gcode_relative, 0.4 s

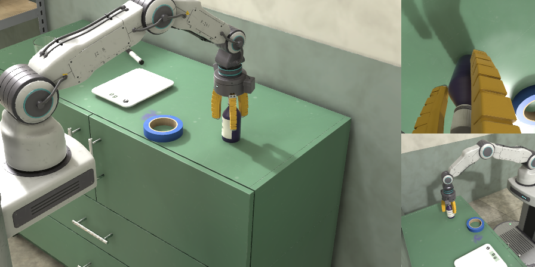R 615 -121 62, 6 -1 -100, -97 24 -6, 63. Camera -658 -1091 985, 65 55 -52, 65 -76 0

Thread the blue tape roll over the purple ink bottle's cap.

G91 G1 X-11.6 Y12.6 Z70.0 A0.0 B-1.2 C1.0 S66.0
